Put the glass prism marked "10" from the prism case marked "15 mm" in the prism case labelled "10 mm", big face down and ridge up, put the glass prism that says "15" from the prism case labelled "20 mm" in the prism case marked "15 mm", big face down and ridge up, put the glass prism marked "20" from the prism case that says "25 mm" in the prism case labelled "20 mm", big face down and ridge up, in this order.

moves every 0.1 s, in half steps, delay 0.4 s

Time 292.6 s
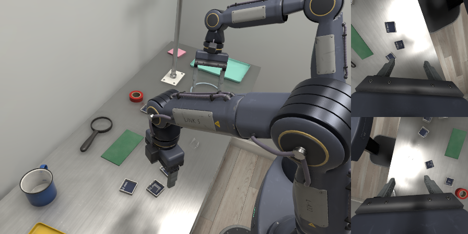C543 R543650448496593464401500512080e609564434 L506658359500600500553500415079e552559310

hold
hold
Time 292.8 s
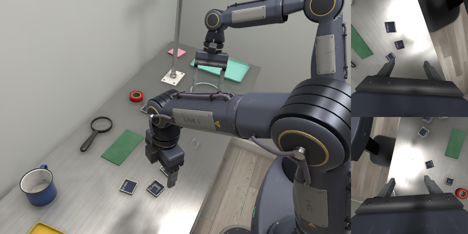C543 R543650448496593464401500512080e609564434 L506658359500600500553500415079e552559310

hold
hold
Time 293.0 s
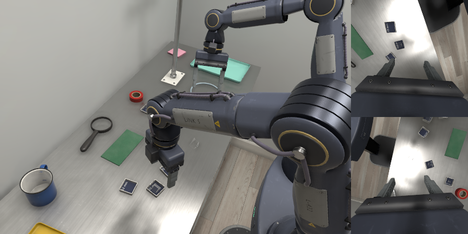C543 R543650448496593464401500512080e609564434 L506658359500600500553500415079e552559310

hold
hold
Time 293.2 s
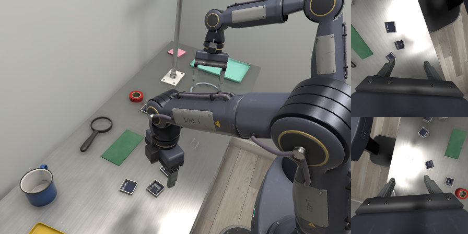C543 R543650448496593464401500512080e609564434 L506658359500600500553500415079e552559310

done
